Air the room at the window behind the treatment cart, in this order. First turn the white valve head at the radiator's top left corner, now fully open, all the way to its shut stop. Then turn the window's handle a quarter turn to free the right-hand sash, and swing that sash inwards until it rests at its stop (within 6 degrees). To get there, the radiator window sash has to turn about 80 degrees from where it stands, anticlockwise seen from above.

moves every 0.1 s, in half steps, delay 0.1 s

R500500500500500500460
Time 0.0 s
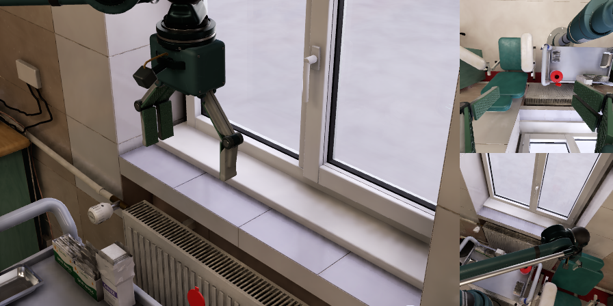C529 R479636497500600500432500573164e320569527

R493508513500500500460
R483518537500500500460
R470530562
R461542582500500500460
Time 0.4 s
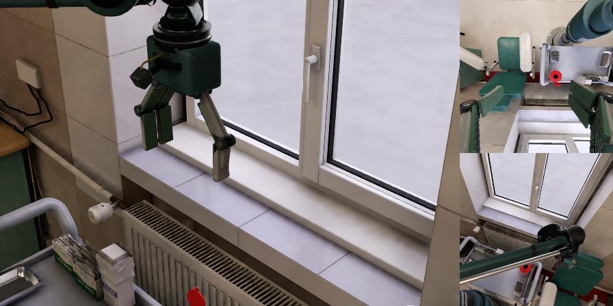C529 R477639503500600499432501573141e318569527

R456548592502500499469
R454548596503500500500
R453548594
R455550595
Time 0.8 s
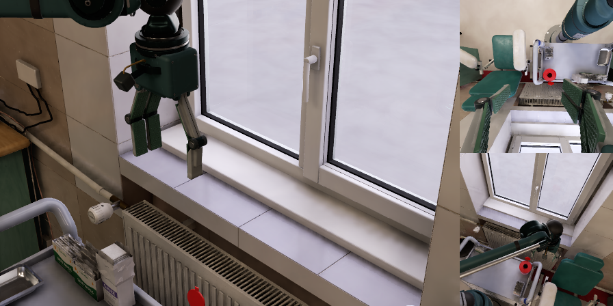C529 R467649523501600498432502573123e306571526

R454550596
R455550595503500500500
R455550595
R454550596
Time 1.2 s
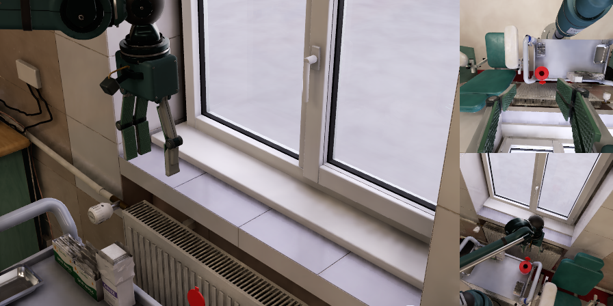C529 R457661543502600496432504573099e297572521

R455550595506498501500
R455550595
R455552595506500501500
R458552595
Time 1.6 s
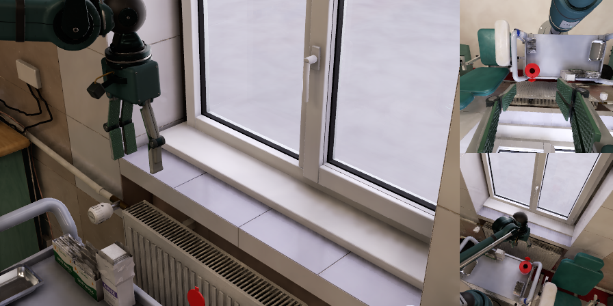C529 R447672564503600496432505573099e294573514

R455550595504500502500
R457552596503500500500
R455552595
R455552595506500501500
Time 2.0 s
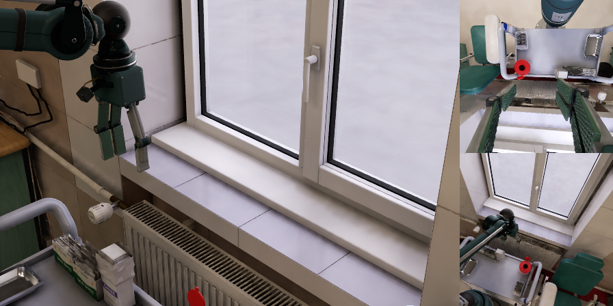C529 R437683585505600494432507573099e298573508

R458552595504498499500
R458552595503498500500
R458554595
R458554595504500502500
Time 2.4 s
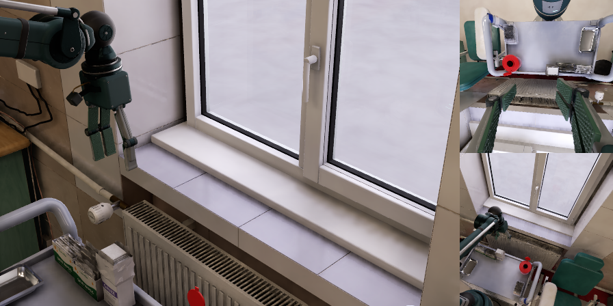C529 R427695606507599493432510572099e308572507

R457554593503500500500
R458554595503500500500
R460556594503500500500
R458556595500500500500
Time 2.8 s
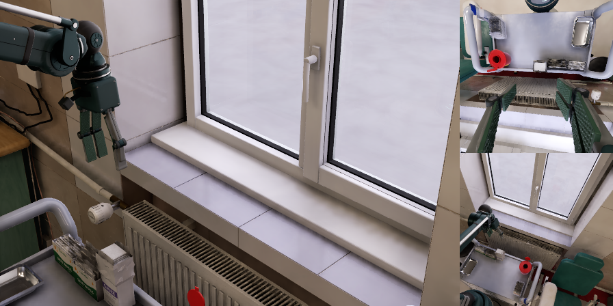C529 R418707626510599491432513572099e320570515

R458556595500498500500
R460556594500498500500
R461558592500500500500
R461558595500500500500
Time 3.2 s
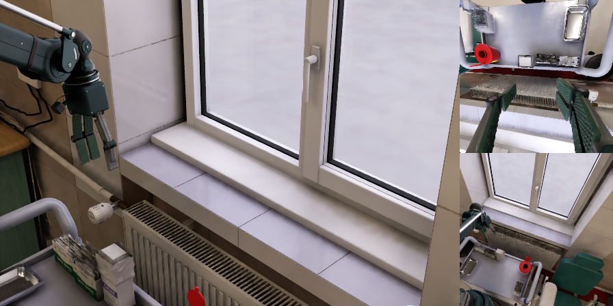C529 R408720646513598488432518572099e332569531

R460558594500500500500
R460560594499500498500
R463562594499500498500
R461562592497498497500
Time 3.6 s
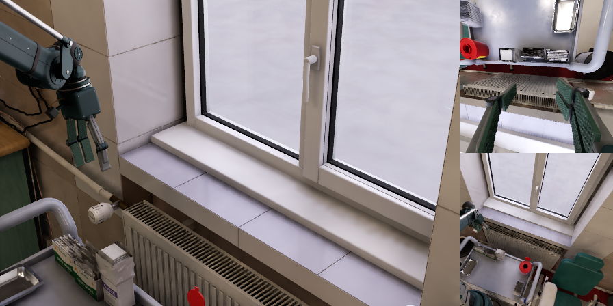C529 R399733666517597485433522571099e339572553

R462562590497498497500
R461562592497500497500
R464564590496500495500
R464566590496500495500
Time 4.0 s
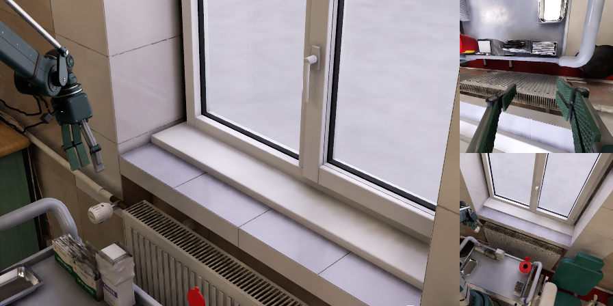C529 R391747686521596481434528570099e343579577

R466568589496500495500
R465566587495498494500
R464570586494498492500
R467572583494500492500
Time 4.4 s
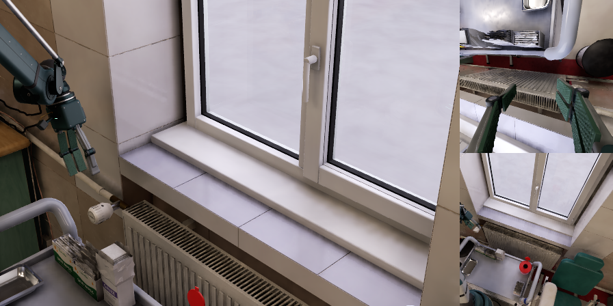C529 R383762706527593476436536567099e342591602

R471574582494500492500
R470576581492498491500
R473578578492498491500
R476580573492500491500
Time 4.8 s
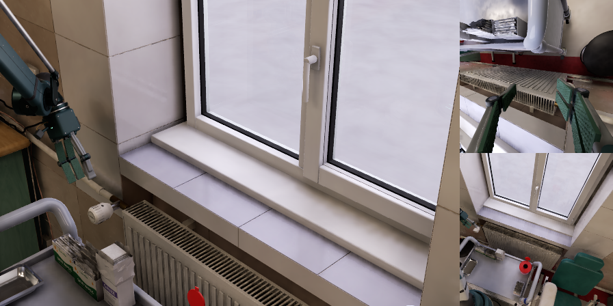C529 R376779724535589469439546564099e339609626

R481582566491500489500
R485584561491498489500
R490590554493498488500
R498600542494498489500
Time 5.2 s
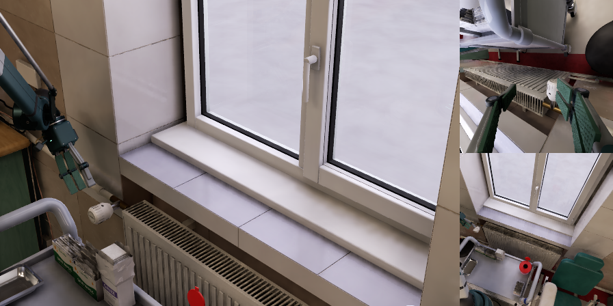C529 R372798738543582462443557560099e335632646

R508602529494498492500
R517592512
R522578498
R524562486
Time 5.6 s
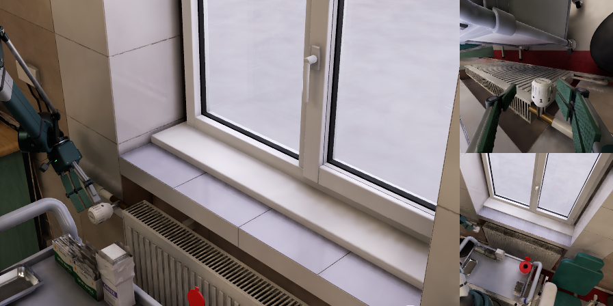C529 R375819743547578459447563557099e334654660

R523550484
R520536484
R514524489
R506512495
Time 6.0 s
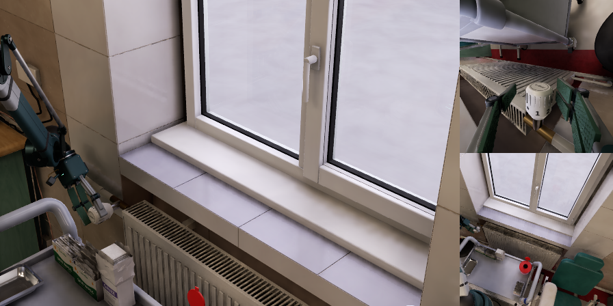C529 R379829740547579460446562557099e337661662

R502502499
hold
hold
R503504510500500500483
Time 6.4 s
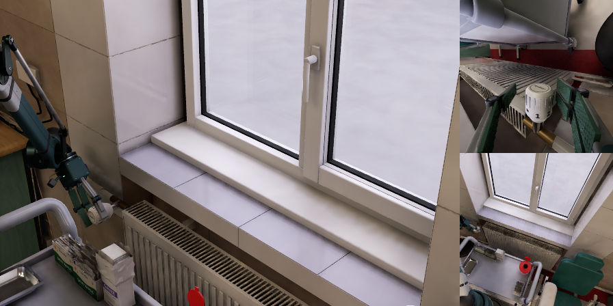C529 R380830739547579460446561557099e337661662

R507510518500500500460
R506508513500500500460
R503502503500500500460
R500500500500500500460
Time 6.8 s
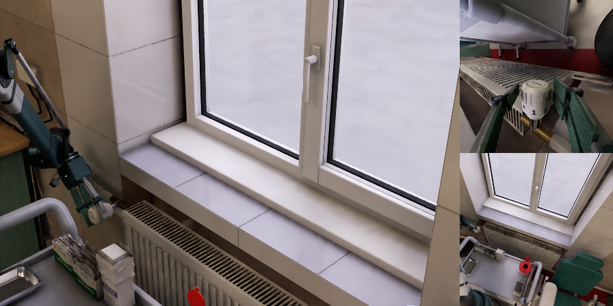C529 R381831742547579460446562557075e338664663

R500500500500500500460
R500500500500500500490
R500500500503500500490
R498500501508500507490
R498500501517500515500
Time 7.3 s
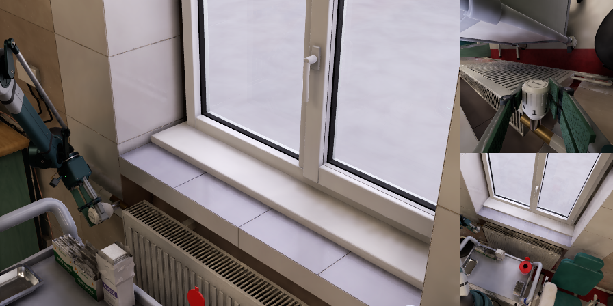C529 R381831742547579460446561557059e338664663

R500502503526500523500
R500502503528500526500
R500502503527500524500
R498502501527500524500
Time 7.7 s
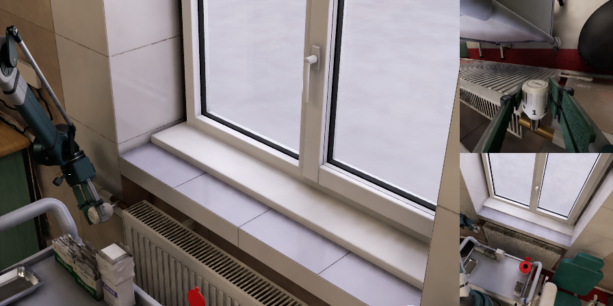C529 R381831742533591474438542566059e344652658

R497502503527500524500
R500502503527500524500
R497502503526500523500
R500502503526500523500
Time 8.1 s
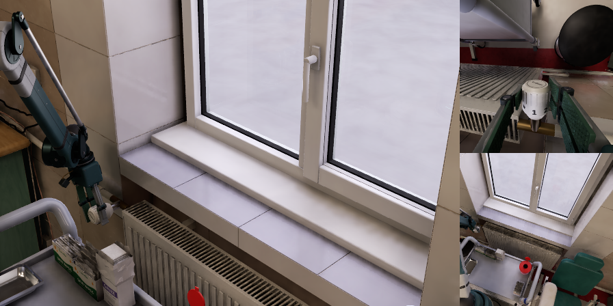C529 R380832742514599494432514572059e352641650

R497502503527500524500
R498502504527500524500
R498502504524500524500
R498502504524500524500
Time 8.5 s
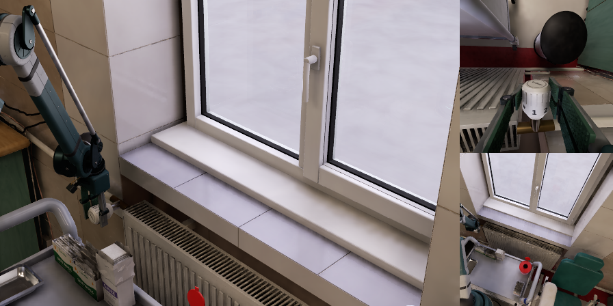C529 R380831742495599516432484572059e361636645

R498502504527500524500
R498502504527502524500
R498502504524502524500
R498502504523502522500
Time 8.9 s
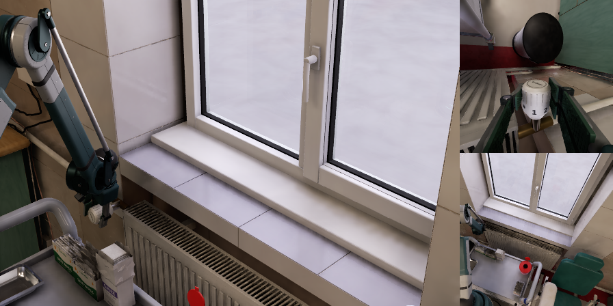C529 R380831743476590537438456565059e372637642

R498502504519502521500
R498502504514502514500
R498502504508502509500
hold
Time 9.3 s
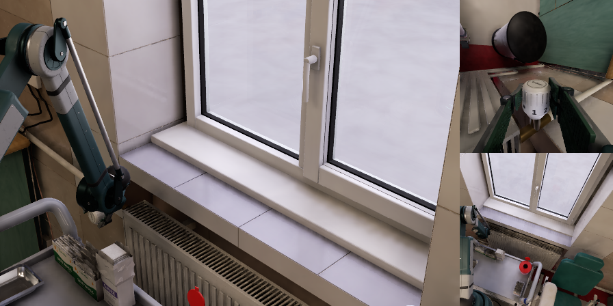C529 R380831743463578550446438557059e380642642

hold
R500500500500500500500
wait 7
R500500500500500500518
hold
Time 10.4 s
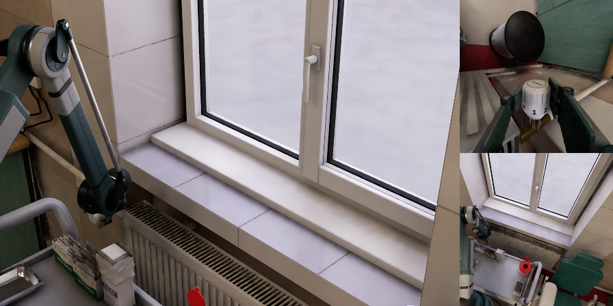C529 R380831743462577551446437556059e381643642

hold
hold
hold
hold
hold
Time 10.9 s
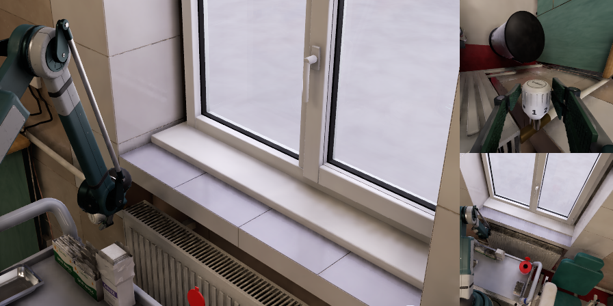C529 R380831743462577551446437556077e381643642

R498502501495500497500
R498502501486500488500
R498502501478500482500
R500500500474502477500
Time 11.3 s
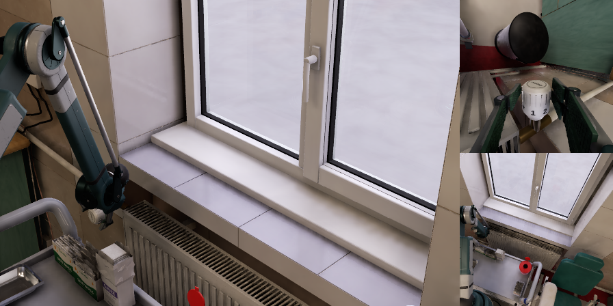C529 R380832743466582545443444560077e379641642

R503500500473502473500
R500500500472500471500
R502500499472500471500
R502500499472502471500
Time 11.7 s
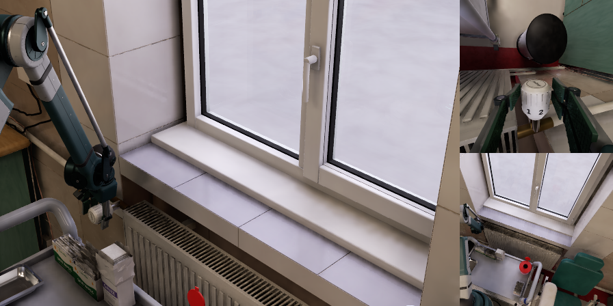C529 R380832743483595527435469569077e368636643

R502500499473502473500
R500502500473500473500
R500502500472500471500
R499500498472500471500
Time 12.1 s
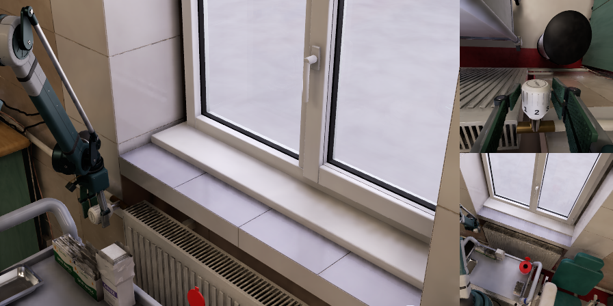C529 R380832742502600507432497573077e358637646

R500500497472500471500
R502500499470500473500
R500500500470500473500
R500500500473500473500
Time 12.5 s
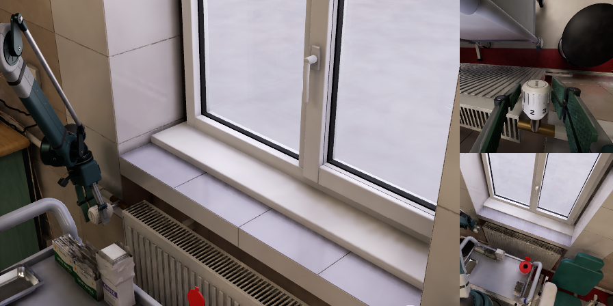C529 R381831742522596485434526570077e349643652

R502502499472500471500
R500502500470500473500
R500500500473500476500
R500500500478500479500
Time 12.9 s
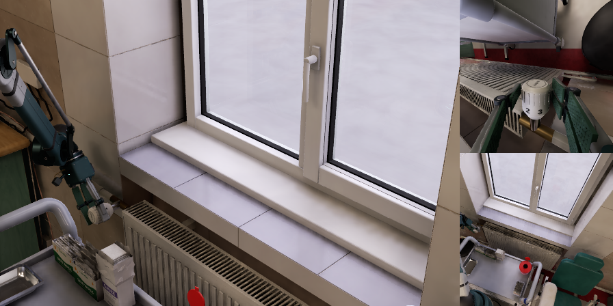C529 R381831742540585467442552562077e342656660

R500502497486500486500
hold
R500498500
R498500501500500500460
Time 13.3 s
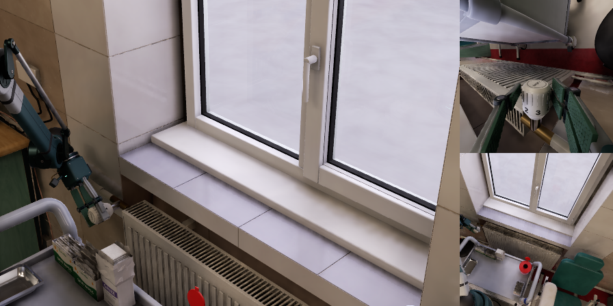C529 R381831742547579460446562558077e338664663

R500502500500500500460
R500500500500500500460
hold
R500500500
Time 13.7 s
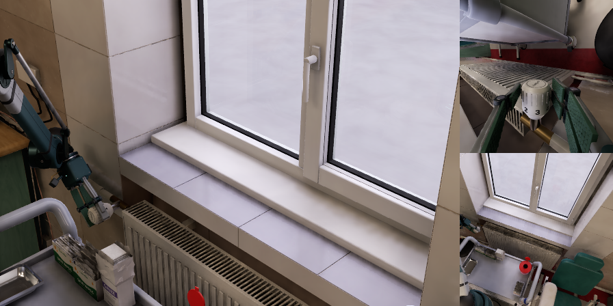C529 R381831742547578460446562558072e338664663

R500500500500500500460
R500502500500500500490
R500502500505500506490
R500502500513500513490
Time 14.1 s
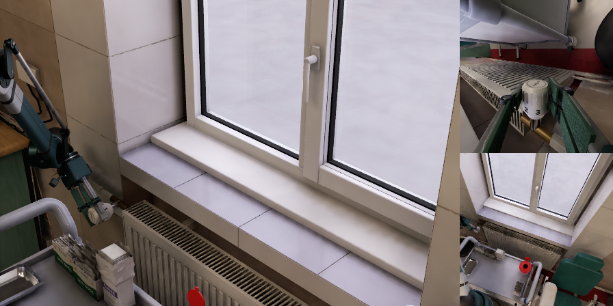C529 R381831742547579460446561558059e338664663

R501502502521498519500
R498502501527498524500
R500502503528498526500
R500502503527500524500
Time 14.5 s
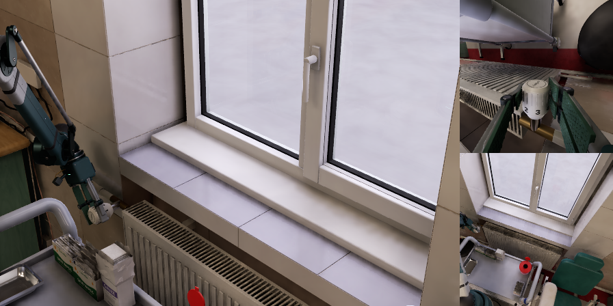C529 R381831742533591474438541567059e343653658

R500502503527500524500
R500504503527500524500
R500504503527500524500
R500504503527500524500
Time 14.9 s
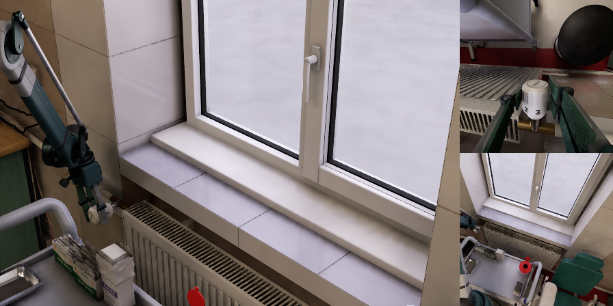C529 R380831742514599495432513572059e351642651

R498504504527500524500
R498504504526500523500
R498504504524500524500
R498502504526500526500
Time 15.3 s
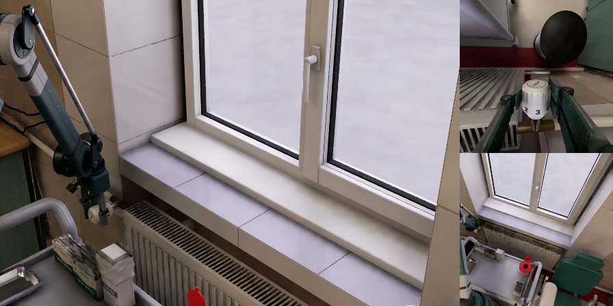C529 R380831742495599516432485572059e360636645

R498502504526500526500
R498502504526500523500
R498502504526500523500
R497502505524500524500
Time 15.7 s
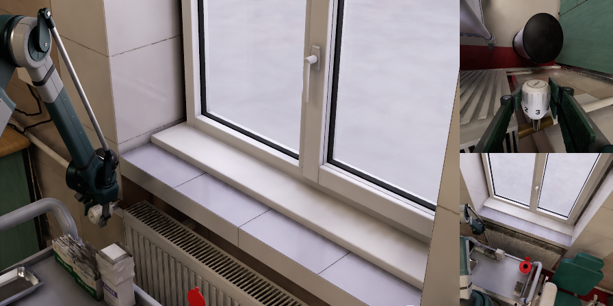C529 R380831742476590536438457565059e370636642

R497502505522502521500
R497502505517502517500
R497502505512502511500
R498502504505502506500
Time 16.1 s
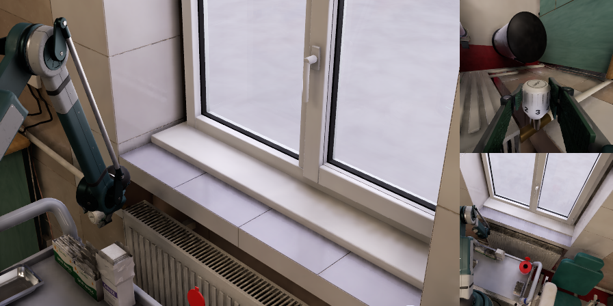C529 R380831743463578550446438557059e380642642

hold
R498502504
R500500500500500500500
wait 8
R500500500500500500518
hold
hold
hold
hold
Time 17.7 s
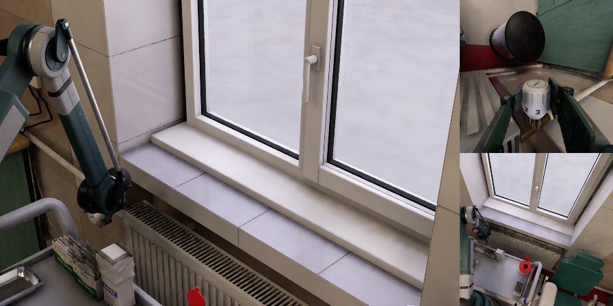C529 R380831743462577551446437556059e381642642

hold
hold
hold
R500500500499500498500
R498502501489500493500
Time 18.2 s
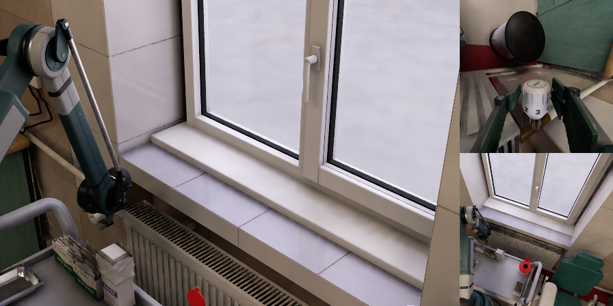C529 R380831743462577551446437556077e381642642

R498504504480500485500
R498502504477502478500
R502500499474502474500
R500500497473500473500
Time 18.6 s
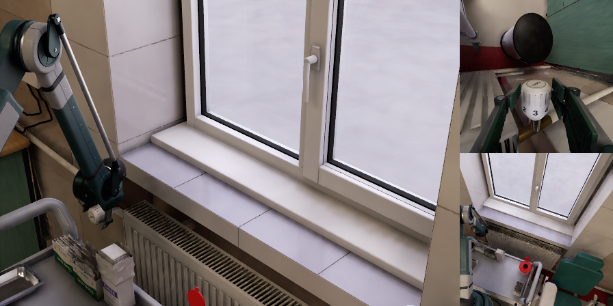C529 R380832743470586541441450563077e375639642

R502500499472500471500
R500500500472500471500
R500502500472502471500
R502502499472502471500
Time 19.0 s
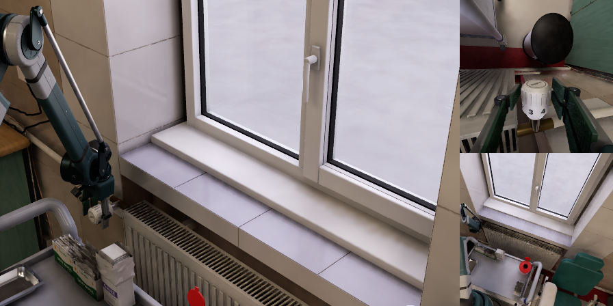C529 R380832743488597522433476570077e364636644

R502500499472500471500
R500500500473500473500
R500500500472500474500
R502500499470500473500
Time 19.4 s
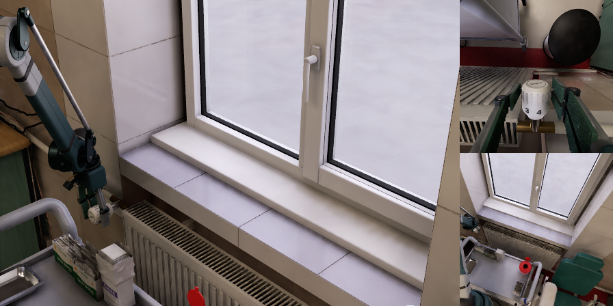C529 R380832742508600501432505573077e354639648

R500502500472500471500
R502500499472500471500
R502500499472500471500
R500500500470500473500
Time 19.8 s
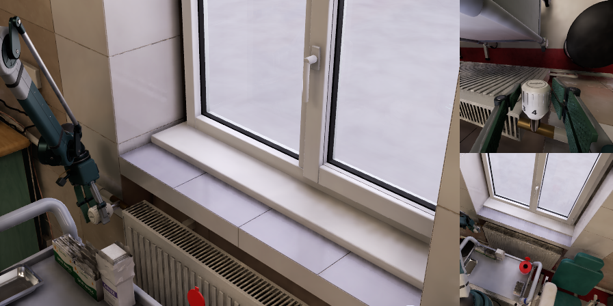C529 R381831742527594481435533569077e346647655

R500500500472500474500
R502502499477500478500
R499502498483500483500
R499500498490500490500
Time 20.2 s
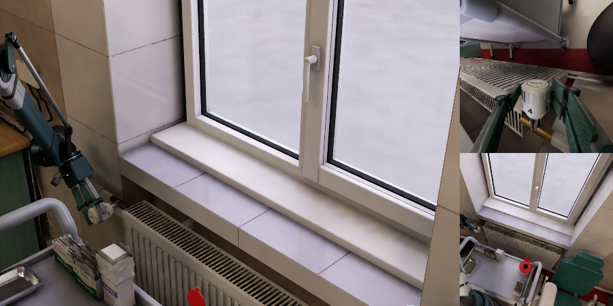C529 R381831742544582463444557560077e339660662

hold
R500500500
R500502500500500500460
R500502500500500500460
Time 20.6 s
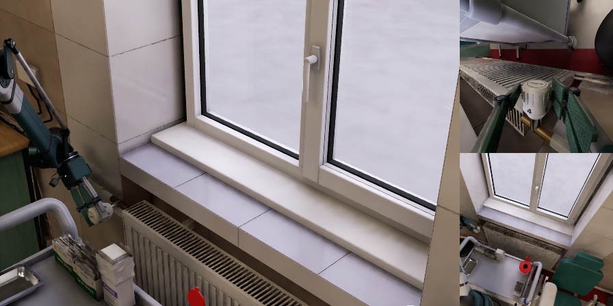C529 R381831742547579460446562557077e338664663

R500500500500500500460
hold
hold
R500500500500500500460
